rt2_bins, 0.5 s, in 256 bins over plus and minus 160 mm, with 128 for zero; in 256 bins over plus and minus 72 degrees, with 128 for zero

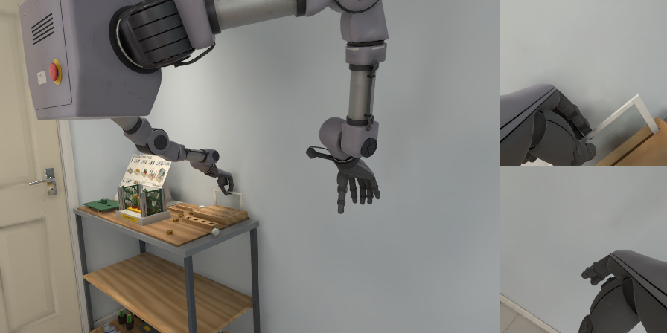R 487 -386 218, 0 0 -100, 100 0 0, 96, tips 15 -12 123, 26 105 124, 5 106 125, -16 106 122, -40 102 103. L 724 325 119, 19 -1 -98, -98 7 -19, 5, tips 15 -37 124, 21 -56 125, 5 -57 125, -11 -40 66, -27 -37 60. Base. Camera -321 -731 453, 75 65 -14, 65 -76 -4

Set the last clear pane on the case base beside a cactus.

0 128 128 128 128 128 128 0 128 128 128 128 128 128 128 128 128 128 128 128 128 128 128 128 128 128 128 128 128 255 130 113 123 127 136 126 128 136 125 128 128 126 128 128 127 128 128 128
